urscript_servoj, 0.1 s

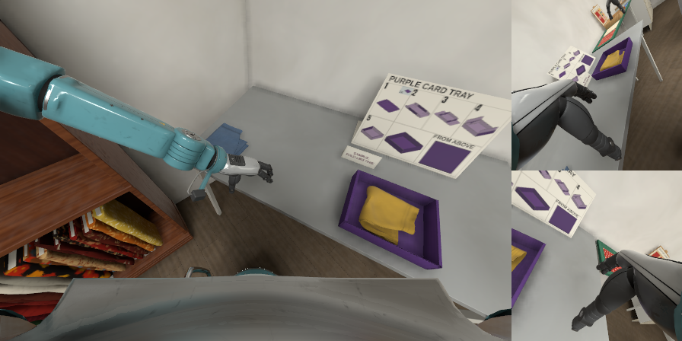R joints 53 136 -102 128 7 -30 116, 157 -629 188, 8 -11 -99, 57 -81 14, 96, tips 15 -13 123, 21 104 125, 4 106 125. L joints 113 27 -135 120 27 -12 69, 379 15 163, 4 -14 -99, -26 95 -14, 96, tips 15 12 123, 21 -106 124, 4 -106 126. Torso joints 356. Base. Head 0 55. Camera 124 0 601, 57 0 -82, 0 -100 0
servoj([0.9320, 2.3696, -1.7774, 2.2414, 0.1176, -0.5208, 2.0329]) # right
rq_move(0) # right
set_thumb([0.015, -0.013, 0.123]) # right
set_index([0.021, 0.104, 0.125]) # right
set_middle([0.004, 0.106, 0.125]) # right
servoj([1.9680, 0.4637, -2.3593, 2.0935, 0.4656, -0.2012, 1.1965]) # left
rq_move(0) # left
set_thumb([0.015, 0.012, 0.123]) # left
set_index([0.021, -0.106, 0.124]) # left
set_middle([0.004, -0.106, 0.126]) # left
set_torso([0.356])
set_base([0.000, 0.000, 0.0000])
set_head([-0.0003, 0.9612])

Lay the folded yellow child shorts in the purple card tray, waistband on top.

halt
